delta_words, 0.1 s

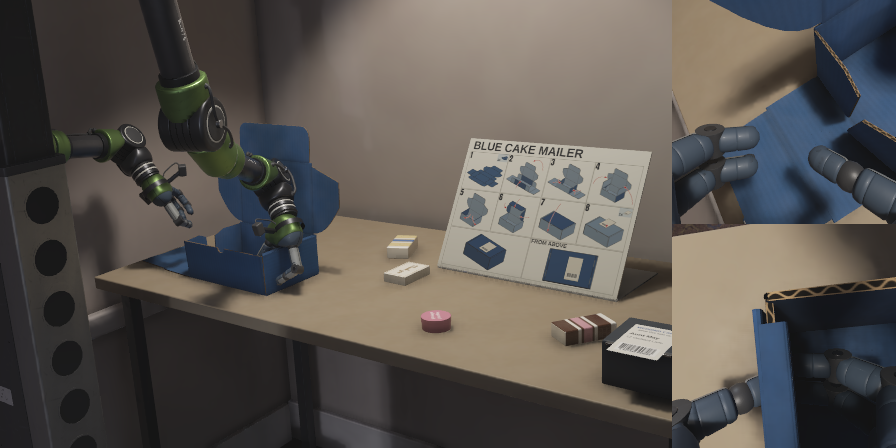R -173 628 1826, -23 93 -28, -75 1 66, 4, tips 0 -9 127, 12 13 128, -12 13 130. L -388 542 2084, 50 80 34, 22 26 -94, 34, tips 0 26 130, 12 -25 131, -12 -25 131. Base. Camera 1423, -2 26 96, 100 7 0

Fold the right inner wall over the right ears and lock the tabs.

R right 4 down 2 near 4 tipaway 0 close 4t500509494i500496498m500486493 L left 12 down 4 away 3 tipaway 9 cw 27 close 1t500500500i500499501m500500500 B500500500
